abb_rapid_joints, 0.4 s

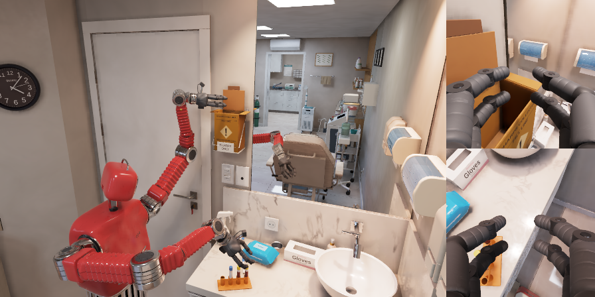R joints 106 4 -95 84 -110 59 -27, 600 170 258, 55 39 -74, 48 -87 -10, 34, tips 18 -25 147, 18 25 147, -18 25 146, -18 -25 147. L joints 161 54 -67 72 -133 104 -76, 314 571 884, 85 52 -10, 52 -85 0, 27, tips 19 22 147, 18 -22 147, -18 -21 147, -18 22 146. Torso joints 443. Camera 914 -880 1099, -37 88 -29, 92 38 1
T_ROB_R: MoveAbsJ [105.5,4.0,-94.5,84.1,-110.1,59.4,-27.4], vmax, fine, tool0;
T_ROB_R: g_MoveTo 33.6;
T_ROB_R: Set_thumb [18.4,-25.0,146.9];
T_ROB_R: Set_index [18.4,24.7,146.6];
T_ROB_R: Set_middle [-18.4,25.2,146.4];
T_ROB_R: Set_ring [-18.4,-25.3,146.9];
T_ROB_L: MoveAbsJ [161.2,53.6,-67.5,72.4,-132.9,104.2,-76.4], vmax, fine, tool0;
T_ROB_L: g_MoveTo 27.1;
T_ROB_L: Set_thumb [18.7,21.6,147.0];
T_ROB_L: Set_index [18.4,-21.5,146.6];
T_ROB_L: Set_middle [-18.4,-21.5,146.8];
T_ROB_L: Set_ring [-18.4,21.5,146.5];
Set_torso [443.2];

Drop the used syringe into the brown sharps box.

T_ROB_R: MoveAbsJ [105.5,3.9,-94.5,84.1,-110.1,59.4,-27.4], vmax, fine, tool0;
T_ROB_R: g_MoveTo 34.1;
T_ROB_R: Set_thumb [18.4,-24.7,146.9];
T_ROB_R: Set_index [18.4,25.0,146.7];
T_ROB_R: Set_middle [-18.4,24.9,146.3];
T_ROB_R: Set_ring [-18.4,-24.9,146.8];
T_ROB_L: MoveAbsJ [157.5,53.2,-64.7,86.9,-127.9,111.5,-63.7], vmax, fine, tool0;
T_ROB_L: g_MoveTo 27.3;
T_ROB_L: Set_thumb [18.7,21.7,147.0];
T_ROB_L: Set_index [18.4,-20.9,146.9];
T_ROB_L: Set_middle [-18.4,-21.7,147.2];
T_ROB_L: Set_ring [-18.4,21.1,146.6];
